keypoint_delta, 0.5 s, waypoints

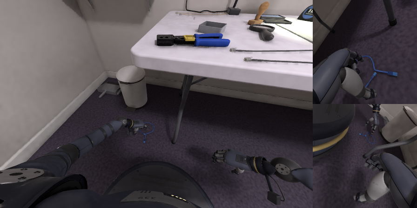R 343 607 112, 0 100 0, -83 0 56, 75, tips 15 2 124, 21 92 125, 4 92 125, -12 93 122, -28 94 108. L -121 780 392, 5 100 -5, -86 2 -51, 57, tips 15 1 124, 15 -98 125, 6 -44 74, -10 -40 66, -21 -39 59. Base. Head 9 49. Camera 864, 0 75 66, 100 0 0

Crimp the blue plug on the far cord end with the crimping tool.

R500500500496500502503500497t500499500i500500500m500500500r500500500l500500500 L481529533579489475507489457t500476500i500525500m500500500r500500500l500500500 B500500500 E500500
